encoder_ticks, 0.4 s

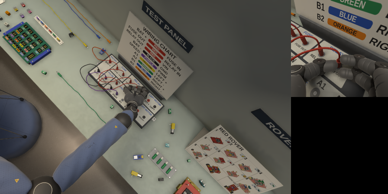R joints 77 61 -100 79 -19 17 160, 966 -449 52, 57 54 -62, 70 -71 3, 2, tips 0 -15 159, 15 10 158, -15 9 158. Torso joints 720. Base. Camera 619 -747 1277, 28 17 -94, 83 -53 15
2923,2740,906,2951,1829,2244,3869,2,0,-15,159,15,10,158,-15,9,158,720,0,0,2048

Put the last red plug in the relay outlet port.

2934,2745,897,2963,1838,2241,3876,0,0,-9,156,15,6,159,-15,9,158,720,0,0,2048
